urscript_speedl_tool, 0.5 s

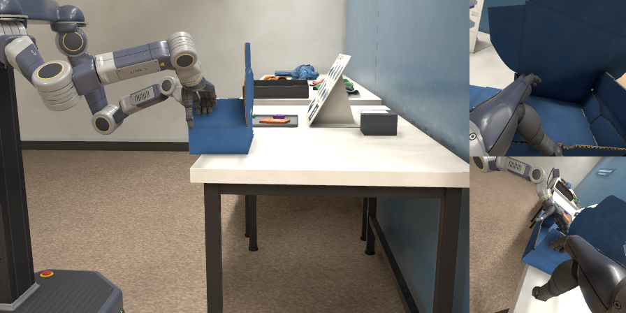R -111 195 1402, 4 98 18, 19 -18 97, 88, tips 16 3 125, 21 105 123, 4 108 121, -12 111 119, -28 110 99. L -60 237 1617, 21 58 -79, -98 8 -21, 96, tips 15 36 107, 21 -129 107, 4 -130 109, -12 -130 105, -32 -128 80. Base. Camera 1090, 0 21 98, 100 1 0

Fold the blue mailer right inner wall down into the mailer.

speedl(in_tool([0.000, 0.000, 0.001, 0.01, -0.01, -0.01]), a=5) # right
rq_move(0) # right
set_thumb([0.000, -0.002, 0.000]) # right
set_index([0.000, 0.004, -0.002]) # right
set_middle([0.000, 0.010, -0.002]) # right
set_ring([0.000, 0.000, 0.000]) # right
set_little([-0.001, 0.001, -0.002]) # right
speedl(in_tool([0.000, 0.000, 0.000, 0.00, 0.00, 0.00]), a=5) # left
rq_move(0) # left
set_thumb([0.002, 0.001, 0.000]) # left
set_index([0.000, 0.000, 0.000]) # left
set_middle([0.000, 0.000, 0.000]) # left
set_ring([0.002, 0.000, -0.002]) # left
set_little([0.000, 0.000, 0.000]) # left
set_base([0.000, 0.000, 0.000])
